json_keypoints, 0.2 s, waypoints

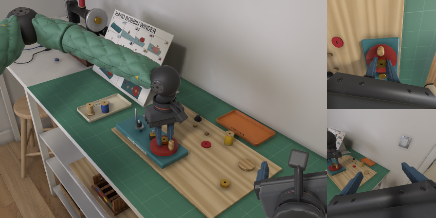R 626 -396 300, 89 42 -17, 45 -79 43, 110. L 713 39 64, 0 0 -100, -92 39 0, 24. Camera 129 -547 716, 59 60 -54, 71 -70 1
{"right": {"points": [519.0, -446.2, 320.1, 597.1, -345.1, 272.2, 655.3, -447.2, 327.9]}, "left": {"points": [712.9, 38.8, 183.9, 692.7, 47.7, 63.9, 733.5, 30.3, 63.9]}}

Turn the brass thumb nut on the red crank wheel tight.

{"right": {"points": [519.2, -446.2, 320.1, 597.3, -345.2, 272.1, 655.4, -447.2, 328.0]}, "left": {"points": [714.8, 40.0, 183.6, 703.0, 52.9, 63.6, 725.0, 26.6, 63.5]}}
